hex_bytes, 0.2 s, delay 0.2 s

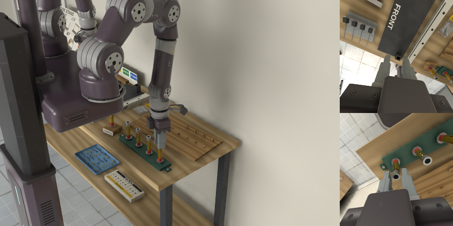R -36 899 1279, -1 100 0, -37 0 93, 24. L -350 767 1735, 0 100 0, 83 0 -55, 27. Base. Camera 1749, 0 52 86, 100 0 0

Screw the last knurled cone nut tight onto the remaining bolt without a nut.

800800800801801829FFA800800800800800800B6E800800800
